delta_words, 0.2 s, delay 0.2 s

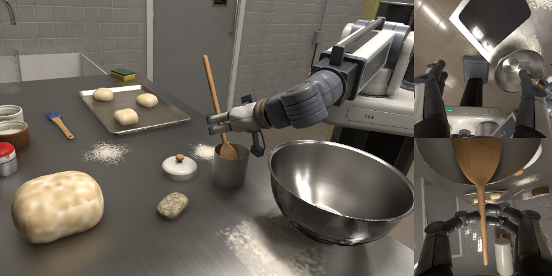R 50 298 668, -54 50 67, -80 -5 -60, 4, tips 0 -11 126, 12 10 130, -12 10 130. L 435 86 329, 0 100 0, -98 0 18, 126, tips 0 75 145, 12 -74 147, -12 -74 147. Camera 417, 4 45 89, 100 -8 0

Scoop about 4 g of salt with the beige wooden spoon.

R right 1 down 13 tipnear 7 tipright 4 close 4t500514491i500486492m500486491 L right 0
